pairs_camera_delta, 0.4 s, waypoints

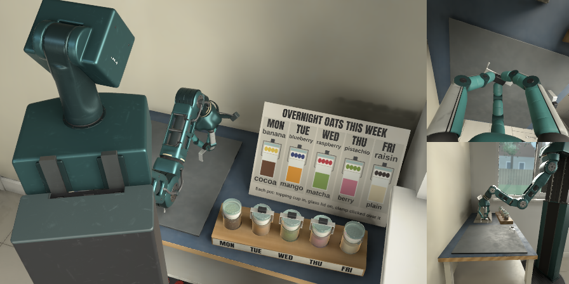R -22 5 1572, 2 71 71, -56 59 -58, 14, tips 0 -15 152, 14 8 153, -13 8 152. Base. Camera 2012, -2 -72 -70

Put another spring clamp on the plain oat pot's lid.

position x=+93 y=+57 z=-104 rotation rx=-0.1 ry=+15.5 rz=+15.3 grip=-14 thumb thumb_x=+0 thumb_y=+2 thumb_z=-1 index index_x=-6 index_y=-4 index_z=-3 middle middle_x=+6 middle_y=-4 middle_z=-3 | base forward=+0 left=+0 turn_left=+0.0
